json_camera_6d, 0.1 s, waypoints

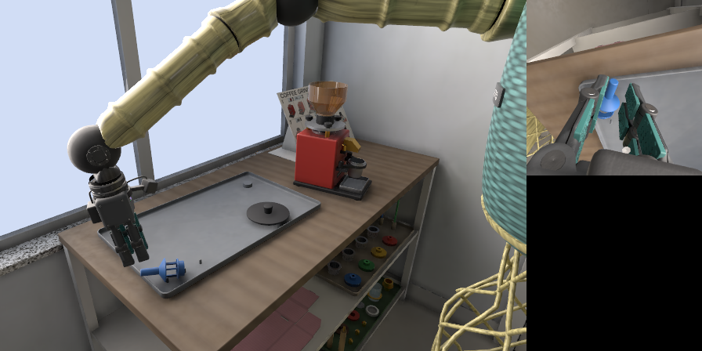R -270 156 734, 13 88 46, -34 -40 85, 27. Base. Camera 1327, 1 -91 -42
{"arm": {"position": [-0.270, 0.156, 0.734], "rotation": [-0.932, 0.270, -0.243, -0.338, -0.397, 0.853], "gripper": 0.027}, "base": [0.000, 0.000, 0.000]}

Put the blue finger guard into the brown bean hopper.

{"arm": {"position": [-0.276, 0.170, 0.736], "rotation": [-0.933, 0.260, -0.248, -0.338, -0.403, 0.850], "gripper": 0.027}, "base": [0.000, 0.000, 0.001]}
